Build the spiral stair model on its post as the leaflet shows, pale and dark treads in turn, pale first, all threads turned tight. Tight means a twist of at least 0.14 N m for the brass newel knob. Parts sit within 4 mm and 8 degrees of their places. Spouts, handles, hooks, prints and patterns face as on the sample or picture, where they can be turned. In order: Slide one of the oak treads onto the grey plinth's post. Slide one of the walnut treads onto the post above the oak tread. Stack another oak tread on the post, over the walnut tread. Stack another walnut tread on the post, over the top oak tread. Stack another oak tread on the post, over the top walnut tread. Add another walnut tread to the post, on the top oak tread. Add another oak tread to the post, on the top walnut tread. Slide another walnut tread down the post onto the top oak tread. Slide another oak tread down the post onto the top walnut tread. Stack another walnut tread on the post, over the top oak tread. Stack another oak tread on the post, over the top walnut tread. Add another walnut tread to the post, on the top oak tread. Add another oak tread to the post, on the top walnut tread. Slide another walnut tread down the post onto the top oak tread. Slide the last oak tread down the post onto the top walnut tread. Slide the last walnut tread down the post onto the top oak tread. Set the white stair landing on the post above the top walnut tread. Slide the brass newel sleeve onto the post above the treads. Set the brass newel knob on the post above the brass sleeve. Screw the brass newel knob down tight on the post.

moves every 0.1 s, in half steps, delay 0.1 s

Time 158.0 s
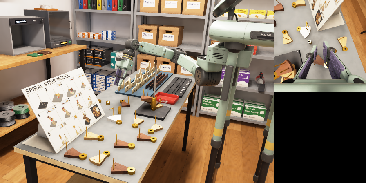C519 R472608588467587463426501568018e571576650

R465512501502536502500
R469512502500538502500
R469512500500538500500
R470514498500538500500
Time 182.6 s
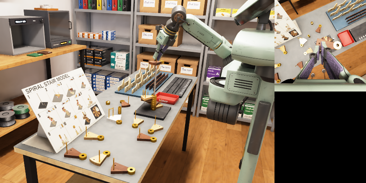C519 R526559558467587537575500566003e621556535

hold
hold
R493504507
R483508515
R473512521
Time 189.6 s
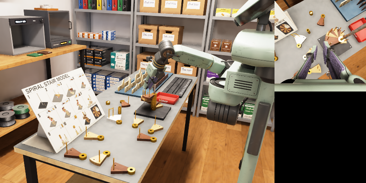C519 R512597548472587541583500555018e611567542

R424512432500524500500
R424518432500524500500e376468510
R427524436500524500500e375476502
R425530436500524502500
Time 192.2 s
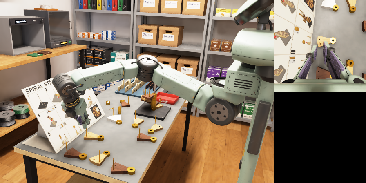C519 R442623487515587548595500470018e511562504

R504522511
R506538522
R507548526
R507544524
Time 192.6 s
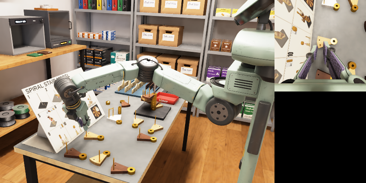C519 R443629491515587548595500470018e512565507

R507534518
R504524513
R502516509
R501508504
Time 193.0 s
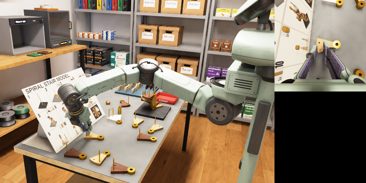C519 R444636494515587548595500470018e512568509

hold
hold
R500500500500500500482
hold
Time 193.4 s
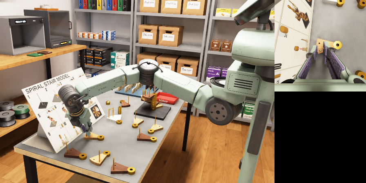C519 R444637495515587548595500470017e512568509

hold
hold
hold
hold
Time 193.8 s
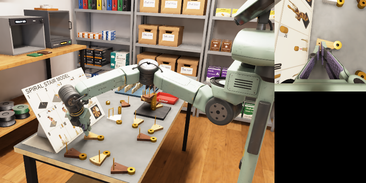C519 R444637495515587548595500470003e512568509

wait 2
R500488500
R502474502
R510458512500492500500
R521450527500484498500
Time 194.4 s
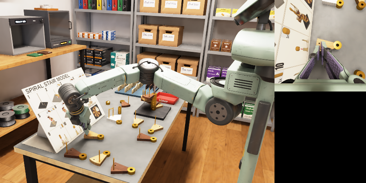C519 R444634495515587548595500470003e513567509

R533440541500476498500
R543432551500470500500
R548428556500468500500
R552430557500468498500
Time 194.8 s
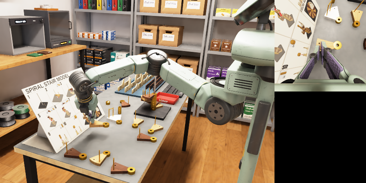C519 R452619505504587550600501490003e529554521

R553434553500468498500e590464549
R553434553498466498500e593494557
R558432554500466498500e597500554
R558436554500466498500
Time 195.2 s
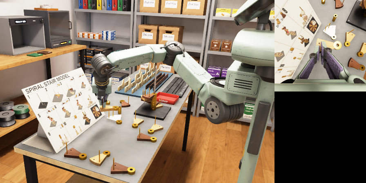C519 R464605516492587549599500516003e550550533

R561436553500466498500
R561438553500468498500
R562440555500466500500
R563442553500466500500
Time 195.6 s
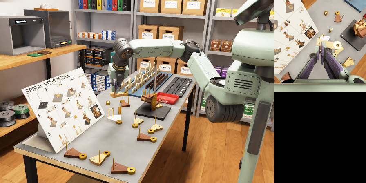C519 R477591528480587546592500540003e574548539

R563442553500466500500
R565442554500466498500
R565446554500466498500
R564448556500466498500
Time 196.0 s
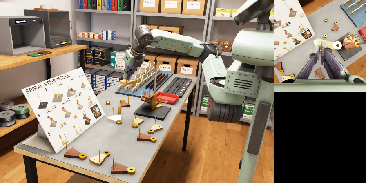C519 R492578539468587538578501563003e596552541

R566448558500466498500
R568448556500466498500e569524493
R566450556500466500500e561524492
R561456551502468500500
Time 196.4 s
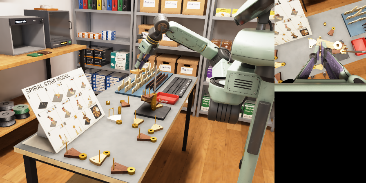C519 R506567551460587529559501580003e611559540

R552464545502474498500
R542472535500480498500
R528484522500488500500
R520492514502494500500
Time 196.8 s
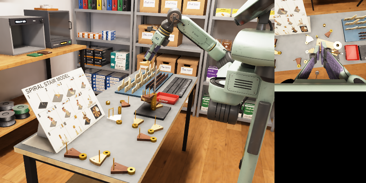C519 R517560560455587521544501590003e616562539

R509496508
hold
hold
hold
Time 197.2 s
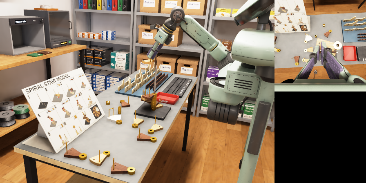C519 R519559562455587521542500591003e617562539

hold
hold
R500500498
hold
R500500500
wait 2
R510504500
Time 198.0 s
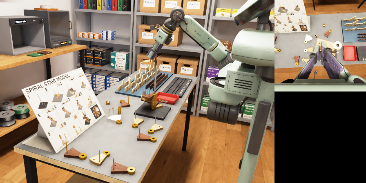C519 R519559561455587521542500591003e617562539

R522508500500498500500
R535512501
R536516501500496500500
R527522499
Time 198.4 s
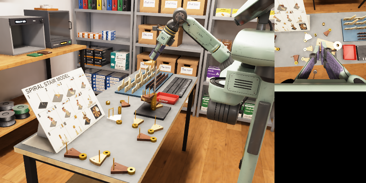C519 R524561562454586521541500591003e622566538

R513526498
R504524501
R502520500
R500516500
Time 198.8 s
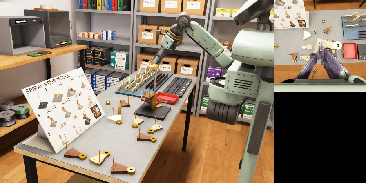C519 R527567562454587520540500591003e625570537

R500512500
R500508500
R500502500
hold
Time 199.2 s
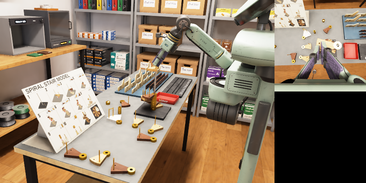C519 R527569562454587520540500591003e625571537

hold
R500508500
R500522500
R500540500
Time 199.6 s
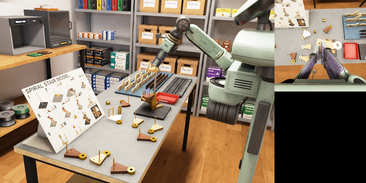C519 R526571562454587520540500591003e626572537

R500556500
R500566500
R500568500
R502558500
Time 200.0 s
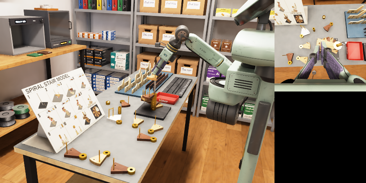C519 R526585562454587520540500591003e629581537

R502548500
R500532500
R500518500
R502508498
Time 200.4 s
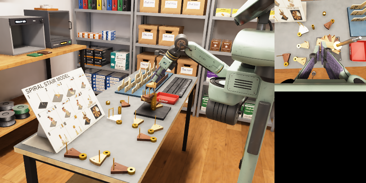C519 R526592562454587520540500591003e631586536

hold
R500500500
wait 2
R500502500
R500504500502500500500
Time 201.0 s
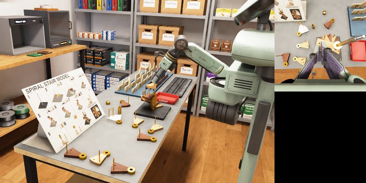C519 R527593562454587520540500591003e631587536

R500508500
R500510500
R500510500
R500510500
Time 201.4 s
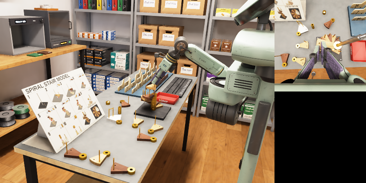C519 R527595562454586520540500591003e631588536

hold
R500502500
hold
hold
R500510500
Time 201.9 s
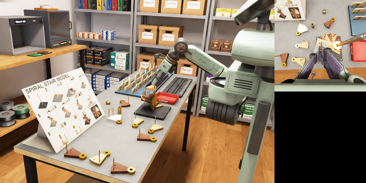C519 R527596562454586520540500591003e631589536

R500520500
R500532500
R500538500e505530495
R500536500e505528495
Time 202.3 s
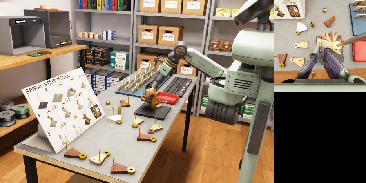C519 R526603562454586520540500591003e632594535

R500526500e503518496
R502518500e500514498
R502510502500500500510
R500506500500500500506
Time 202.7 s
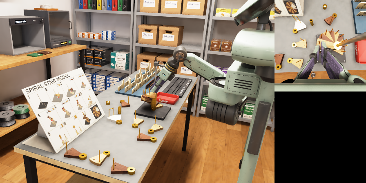C519 R527607562454586520540500591006e633597534

R500502500
hold
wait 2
R500502498500502500500
R498504498500502500488
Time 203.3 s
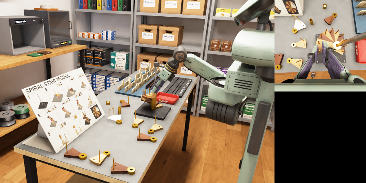C519 R527607562454586520541500591012e633597534

hold
R500500500
hold
hold
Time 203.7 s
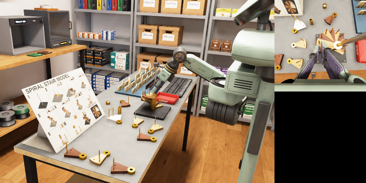C519 R526608562454586521541500591003e633597534

hold
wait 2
R500498500
R502496502
hold
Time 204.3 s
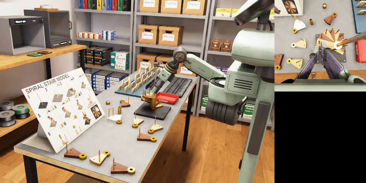C519 R527607562454586521541500591003e633597534

R502498500500502500510
R500500500500502500506
hold
hold
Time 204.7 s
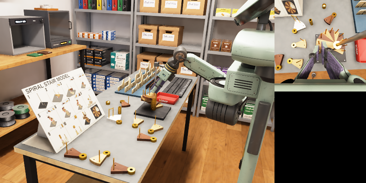C519 R527607562454586521542500591012e633597534

R500500500
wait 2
R507488497
R513476495500500500506
R520460492
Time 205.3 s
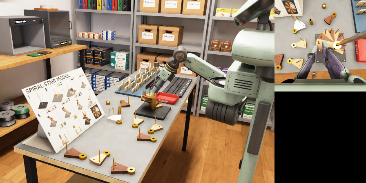C519 R528605561454586521542500591012e634596534

R521452486
R504458472500504500500
R480468457500508498500
R455476440500516498500
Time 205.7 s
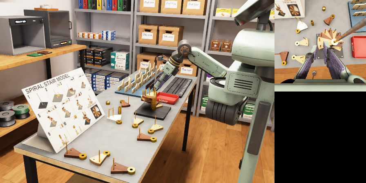C519 R530596557455586522544500590018e633589534

R439482429500520500500
R432488421500524502500
R428492420500528502500
R427498424498530500500
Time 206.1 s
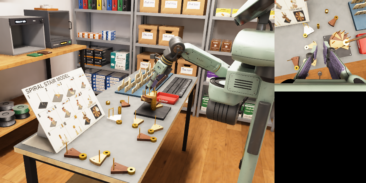C519 R516593541459586529558500582018e620574540

R425504424498530500500
R427510424500530502500
R425512424500532502500e371434503
R425516426500536500500e361438493
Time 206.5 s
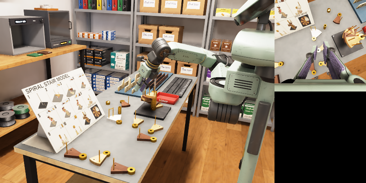C519 R500594525467587538575500566018e594557543

R427520428500536500500
R429522429500536502500
R429524427500536502500
R425528426498536502500
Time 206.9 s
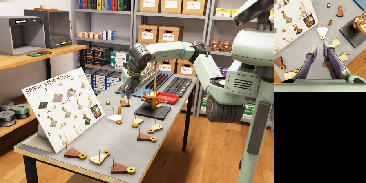C519 R484599509479586545590499543018e564547536

R425530426500536502500
R427530428500536502500e374506438
R429532429500536502500e382518436
R429534429500534500500e390524429
